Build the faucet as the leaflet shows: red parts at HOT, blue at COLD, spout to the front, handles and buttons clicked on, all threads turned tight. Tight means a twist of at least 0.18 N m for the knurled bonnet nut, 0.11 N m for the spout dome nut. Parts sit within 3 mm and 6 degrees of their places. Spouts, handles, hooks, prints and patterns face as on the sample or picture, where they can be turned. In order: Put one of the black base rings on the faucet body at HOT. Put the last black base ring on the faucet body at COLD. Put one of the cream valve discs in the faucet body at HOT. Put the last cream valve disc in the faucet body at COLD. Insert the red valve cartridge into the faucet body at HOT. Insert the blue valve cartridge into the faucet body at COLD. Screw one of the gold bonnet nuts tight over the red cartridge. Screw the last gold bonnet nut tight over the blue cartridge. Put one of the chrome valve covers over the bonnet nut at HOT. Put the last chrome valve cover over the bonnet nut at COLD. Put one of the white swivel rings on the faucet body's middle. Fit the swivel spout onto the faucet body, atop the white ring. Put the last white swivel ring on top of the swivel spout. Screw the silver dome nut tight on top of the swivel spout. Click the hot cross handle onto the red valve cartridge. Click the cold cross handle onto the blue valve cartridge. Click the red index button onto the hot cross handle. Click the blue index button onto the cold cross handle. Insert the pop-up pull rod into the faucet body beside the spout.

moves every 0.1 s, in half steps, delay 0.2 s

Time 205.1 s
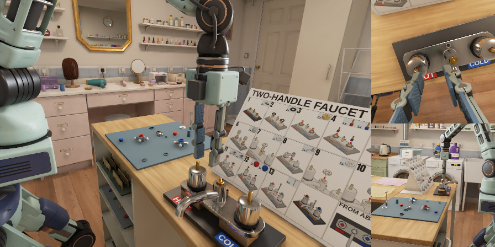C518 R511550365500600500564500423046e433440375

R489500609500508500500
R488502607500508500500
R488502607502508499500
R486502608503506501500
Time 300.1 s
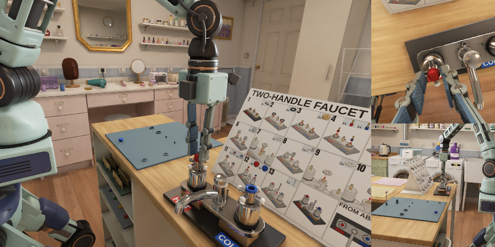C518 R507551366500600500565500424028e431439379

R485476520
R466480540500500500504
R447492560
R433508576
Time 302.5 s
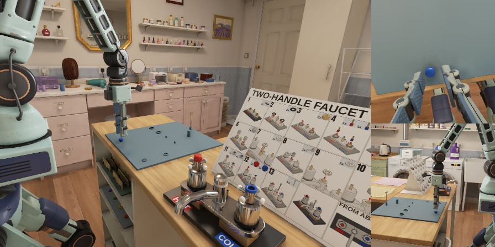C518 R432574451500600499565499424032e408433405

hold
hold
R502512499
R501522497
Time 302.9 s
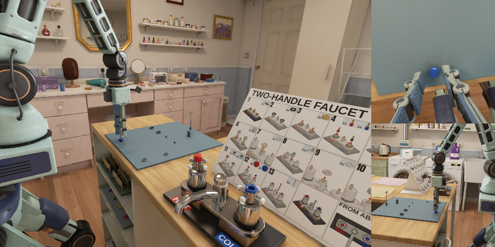C518 R432574451500600500565500424032e408433405

R501522497
R500516500
R500510500
hold
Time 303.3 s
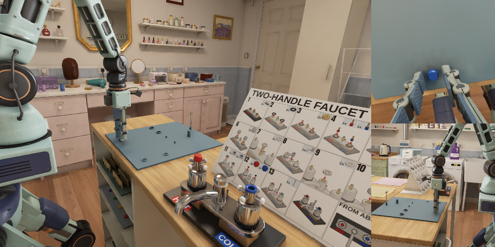C518 R432579451500600500565500424032e410435408

hold
hold
R500500500500500500476
hold
hold
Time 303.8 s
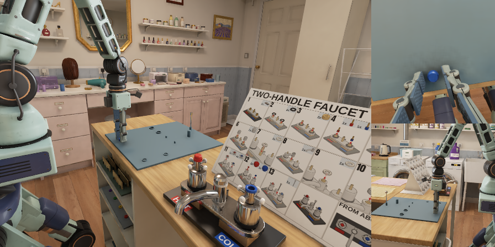C518 R432579451500600500565500424032e411435408

hold
hold
hold
hold
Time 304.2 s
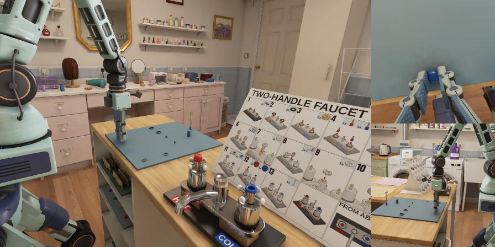C518 R432579451500600500565500424018e411435408

hold
R501496502
R501492502
R500484500
R500474500
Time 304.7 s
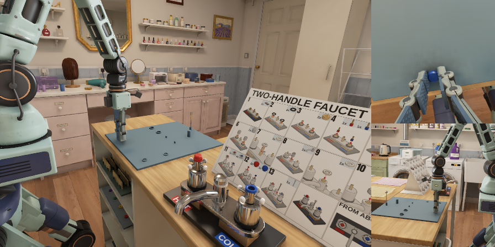C518 R432579451500600500565500424017e410435408

R508464490
R524458472
R541458450
R558462432
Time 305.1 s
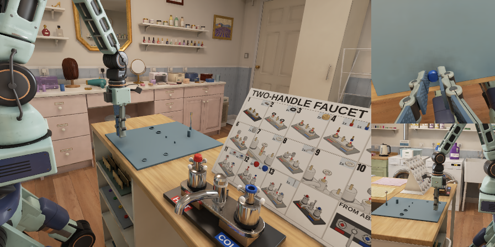C518 R433572449500600500565500424017e406432401

R568468422
R570474419
R572476417
R570478419
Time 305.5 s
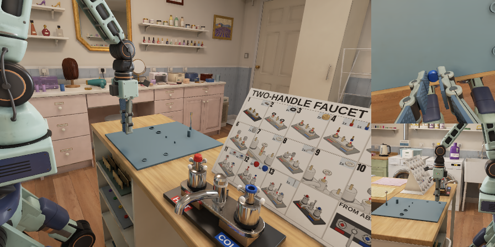C518 R446564435500600501565501424017e404430391

R570478419
R569478420
R572476420
R570478419
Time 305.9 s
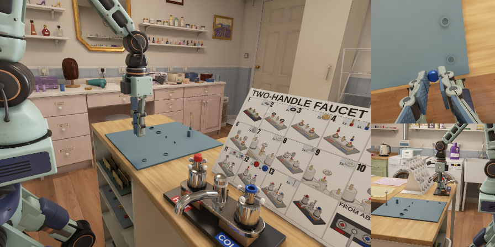C518 R462559417500600501565501424017e405429387

R569478420
R570476419
R570478419
R570478421
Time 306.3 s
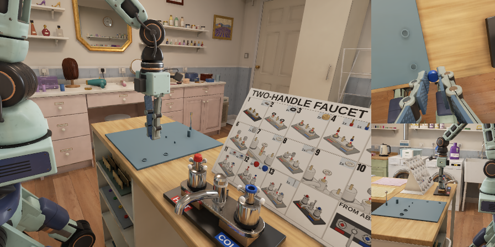C518 R478554399500600501565501424017e410430385

R572478420
R570480419
R570482419
R572486417
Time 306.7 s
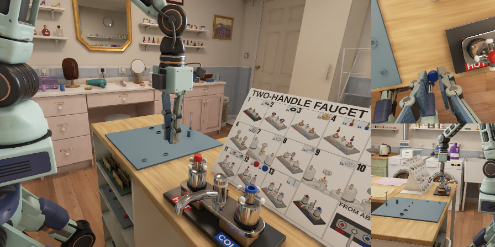C518 R493549382499600501565501424017e420433382

R570492419
R572496417
R572496417
R572498417
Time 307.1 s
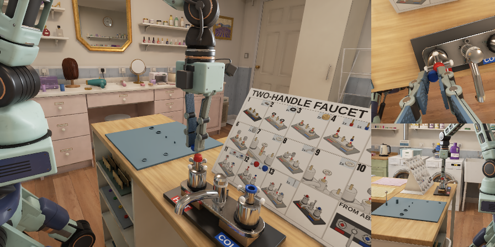C518 R509546364499600501565501424017e433440377

R570500419
R570500419
R557504435
R535514459
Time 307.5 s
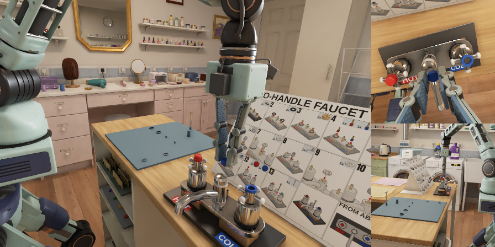C518 R525546346499600501565501424017e447451369

R516516484
R505508497497500499500
hold
R500498500
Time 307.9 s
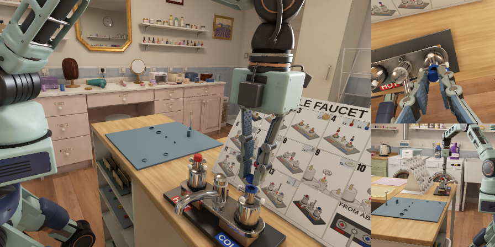C518 R532549338500600501565501424017e452456366

hold
R500502500
R501506502
R501508502
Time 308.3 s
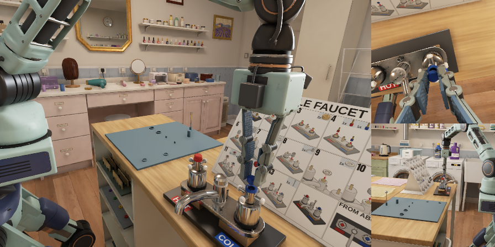C518 R532549338500600500565500424017e452456367

R503510501
R503510501
R501510502
R498508501
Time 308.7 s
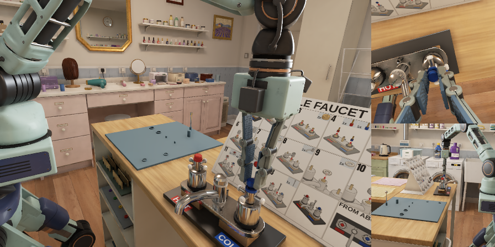C518 R532551338500600500565500424017e453456367

hold
hold
hold
R500504500
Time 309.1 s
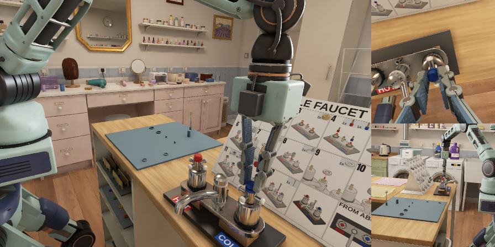C518 R532552338500600500565500424017e453456367

R500510500
R500516500
R500524500
R500528500
R500532500
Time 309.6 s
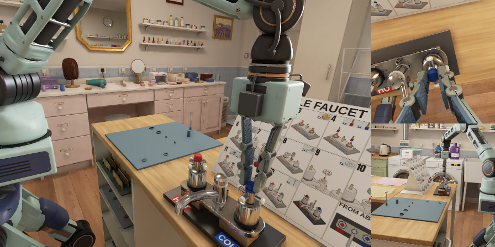C518 R532552338500600500565500424017e453457367

hold
hold
R501516502
R501504502
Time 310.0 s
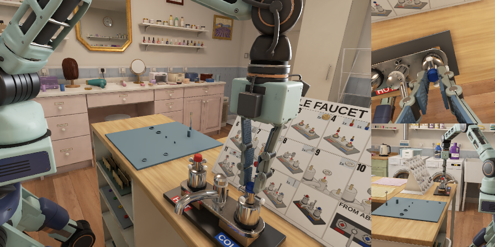C518 R532552338501600500565499424017e453457366

R499502503
R499500503500500500510
hold
hold
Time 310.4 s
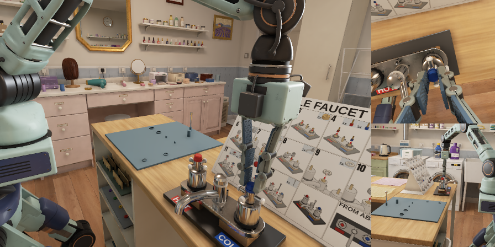C518 R532552338500600500565500424019e453457367

hold
hold
R501496497
R499490498
R500484500
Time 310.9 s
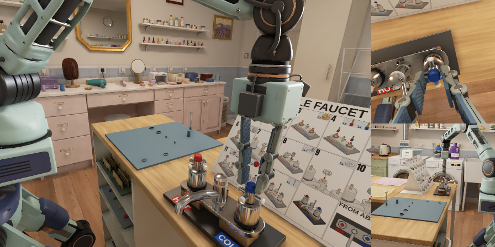C518 R532552339500600500565500424028e453457367

R499476506
R497470524
R492468549
R486478579
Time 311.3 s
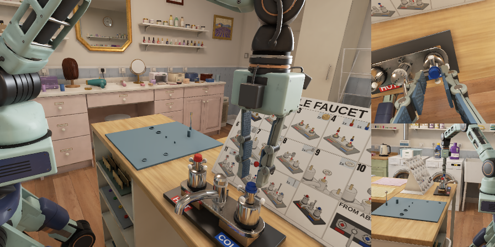C518 R532547340500600500565500424028e451455368

R482488602
R480496610
R482500609
R482502609
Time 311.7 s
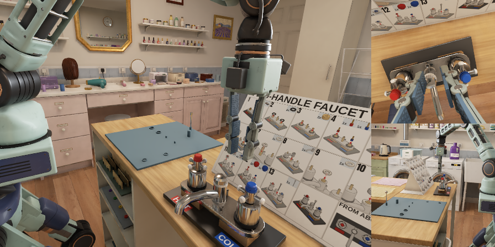C518 R528544361500600499565500424028e445448377

R482502609
R480502610
R480502610
R482502609502500499500
